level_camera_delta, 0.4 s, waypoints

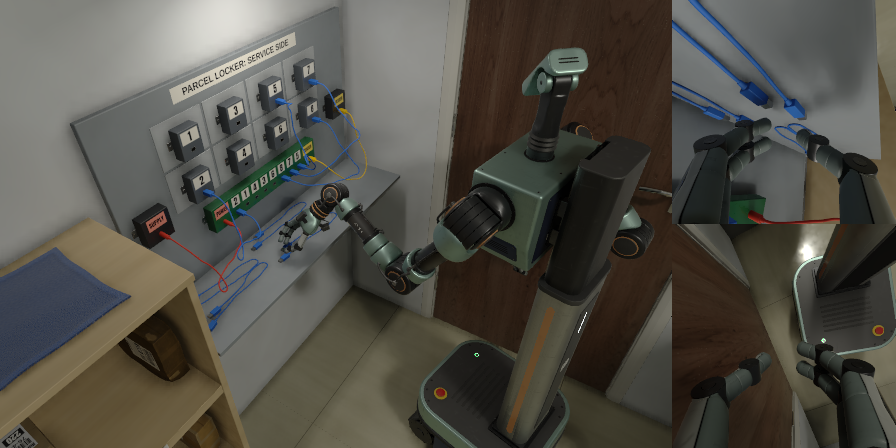R 609 1185 1199, 20 97 -15, -81 8 -58, 27, tips 0 -23 145, 12 22 147, -12 21 146. L -208 979 1133, -70 70 -13, 29 12 -95, 26, tips 0 22 145, 12 -22 147, -12 -21 146. Base. Camera 1849, -3 62 78, 100 5 0

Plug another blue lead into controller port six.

R500500500500500500499t500500500i500500500m500500500 L410505559517469505500t500500500i500500500m500500500 B500500500
